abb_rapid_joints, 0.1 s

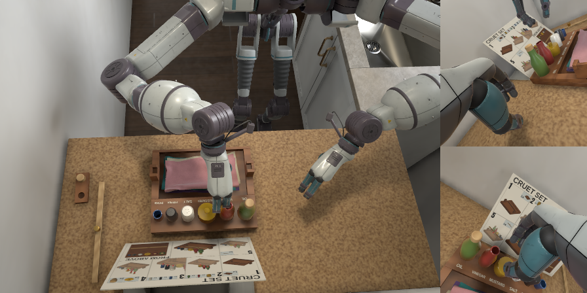R joints 95 51 -47 111 56 -92 45, 757 -254 222, 1 1 -100, 100 1 1, 44, tips 21 26 153, 29 90 155, 5 91 154. L joints 133 50 -113 121 48 -33 57, 709 40 132, 23 -19 -95, -72 62 -30, 40, tips 21 -28 153, 30 -88 155, 6 -88 154. Torso joints 436. Base. Camera 1051 -296 1214, -41 4 -91, 2 100 3
T_ROB_R: MoveAbsJ [94.6,51.4,-46.5,111.2,56.4,-92.3,45.0], vmax, fine, tool0;
T_ROB_R: g_MoveTo 44.2;
T_ROB_R: Set_thumb [21.2,25.9,152.9];
T_ROB_R: Set_index [29.5,90.4,154.5];
T_ROB_R: Set_middle [5.4,90.6,154.2];
T_ROB_L: MoveAbsJ [133.3,49.9,-112.9,120.8,48.4,-32.9,56.7], vmax, fine, tool0;
T_ROB_L: g_MoveTo 39.6;
T_ROB_L: Set_thumb [21.0,-28.2,153.0];
T_ROB_L: Set_index [29.8,-88.2,154.7];
T_ROB_L: Set_middle [6.0,-88.1,154.1];
Set_torso [436.0];
Set_base [0.0,0.0,0.0];

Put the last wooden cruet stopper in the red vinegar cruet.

T_ROB_R: MoveAbsJ [92.7,56.5,-44.9,111.9,57.9,-90.5,44.1], vmax, fine, tool0;
T_ROB_R: g_MoveTo 44.1;
T_ROB_R: Set_thumb [21.1,26.0,152.9];
T_ROB_R: Set_index [29.4,90.4,154.6];
T_ROB_R: Set_middle [6.1,91.4,153.6];
T_ROB_L: MoveAbsJ [133.4,49.9,-112.9,120.8,48.5,-33.0,56.7], vmax, fine, tool0;
T_ROB_L: g_MoveTo 39.8;
T_ROB_L: Set_thumb [21.2,-28.5,153.0];
T_ROB_L: Set_index [29.7,-87.4,154.7];
T_ROB_L: Set_middle [6.0,-87.8,154.1];
Set_base [0.2,0.1,0.0];
